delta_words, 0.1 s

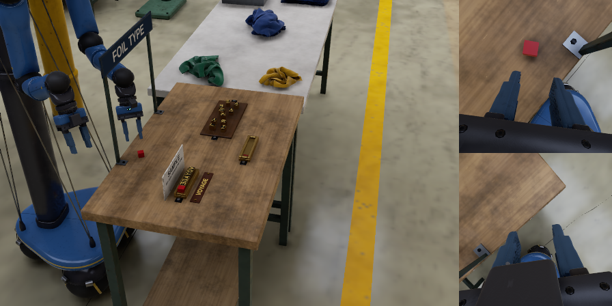R -509 1004 1502, 25 92 -30, -73 -3 -68, 45. L -378 1114 1732, 13 91 -39, -97 2 -26, 40. Base. Camera 1171, -1 57 82, 100 2 0

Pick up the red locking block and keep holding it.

R right 0 L right 19 up 2 near 34 tipnear 1 ccw 1 tipleft 1
